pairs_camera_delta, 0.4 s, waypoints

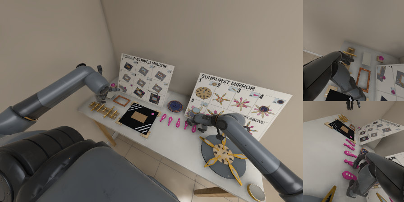R 271 163 657, -5 63 77, -72 -56 41, 21, tips 17 21 108, 26 72 109, 6 44 75, -13 40 67. L -255 -46 647, 32 1 95, 89 -35 -30, 96, tips 17 13 122, 29 -106 123, 6 -107 125, -18 -107 121. Base. Camera 612, 0 -67 -74

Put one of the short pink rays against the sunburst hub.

R: position x=+0 y=+9 z=+10 grip=-1 thumb thumb_x=+0 thumb_y=+0 thumb_z=+0 index index_x=+0 index_y=+0 index_z=+0 middle middle_x=+0 middle_y=+0 middle_z=-1 ring ring_x=+0 ring_y=+0 ring_z=+0 | L: thumb thumb_x=+0 thumb_y=+0 thumb_z=+0 index index_x=+0 index_y=+0 index_z=+0 middle middle_x=+0 middle_y=+0 middle_z=+0 | base forward=+0 left=+0 turn_left=+0.0
